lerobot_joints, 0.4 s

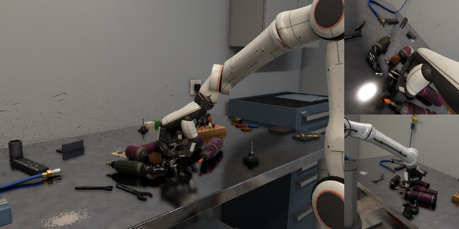R joints 87 3 114 27 48 -79, 201 -516 17, 2 1 -100, 71 -71 1, 0, tips 25 54 154, 27 75 156, 10 64 89, -14 60 80, -31 60 72. Torso joints 387. Camera 586 364 347, -38 -90 -19, -92 39 1
{"j1.pos": 86.6, "j2.pos": 2.8, "j3.pos": 114.2, "j4.pos": 26.9, "j5.pos": 47.8, "j6.pos": -79.0, "grip.pos": 0, "thumb_x.pos": 24.8, "thumb_y.pos": 54.4, "thumb_z.pos": 153.8, "index_x.pos": 26.5, "index_y.pos": 74.8, "index_z.pos": 156.2, "middle_x.pos": 9.6, "middle_y.pos": 63.9, "middle_z.pos": 88.9, "ring_x.pos": -14.0, "ring_y.pos": 60.2, "ring_z.pos": 79.5, "little_x.pos": -31.1, "little_y.pos": 59.8, "little_z.pos": 72.0, "t1.pos": 387.0}

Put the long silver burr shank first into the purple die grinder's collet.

{"j1.pos": 87.5, "j2.pos": 3.5, "j3.pos": 113.6, "j4.pos": 27.9, "j5.pos": 49.4, "j6.pos": -79.8, "grip.pos": 0, "thumb_x.pos": 25.5, "thumb_y.pos": 59.6, "thumb_z.pos": 151.5, "index_x.pos": 27.3, "index_y.pos": 69.8, "index_z.pos": 153.6, "middle_x.pos": 9.6, "middle_y.pos": 64.0, "middle_z.pos": 89.0, "ring_x.pos": -14.3, "ring_y.pos": 60.6, "ring_z.pos": 79.4, "little_x.pos": -30.5, "little_y.pos": 59.8, "little_z.pos": 71.8, "t1.pos": 387.0}
